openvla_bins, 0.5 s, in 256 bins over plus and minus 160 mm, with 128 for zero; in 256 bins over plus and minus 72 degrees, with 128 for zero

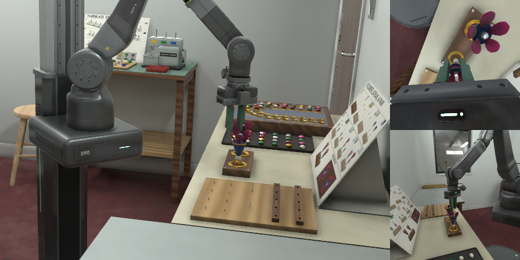R 115 -7 1623, -6 96 26, 89 -7 45, 23. Base. Camera 538, 6 -96 -27

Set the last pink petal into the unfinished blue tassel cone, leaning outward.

128 133 129 128 128 128 41 128 128 128
